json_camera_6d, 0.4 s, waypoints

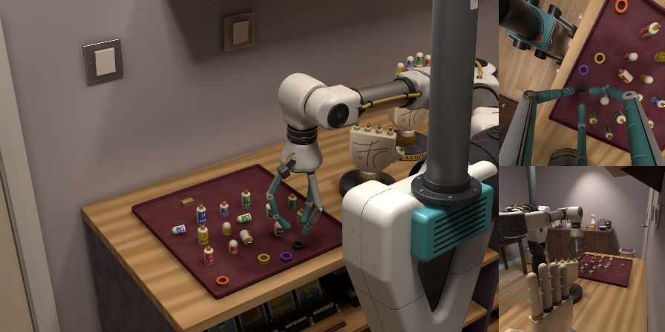R 104 123 1422, 1 87 49, -52 -42 74, 34, tips 0 -23 199, 20 12 199, -20 12 199. Base. Camera 873, -1 -87 -49
{"arm": {"position": [0.104, 0.123, 1.422], "rotation": [-0.852, 0.263, -0.452, -0.523, -0.418, 0.743], "gripper": 0.034, "thumb": [0.000, -0.023, 0.199], "index": [0.020, 0.012, 0.199], "middle": [-0.020, 0.012, 0.199]}, "base": [0.000, 0.000, 0.000]}

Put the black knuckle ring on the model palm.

{"arm": {"position": [0.103, 0.126, 1.424], "rotation": [-0.507, 0.426, -0.749, -0.862, -0.244, 0.444], "gripper": 0.034, "thumb": [0.000, -0.023, 0.199], "index": [0.020, 0.011, 0.199], "middle": [-0.021, 0.012, 0.199]}, "base": [0.000, 0.000, 0.000]}
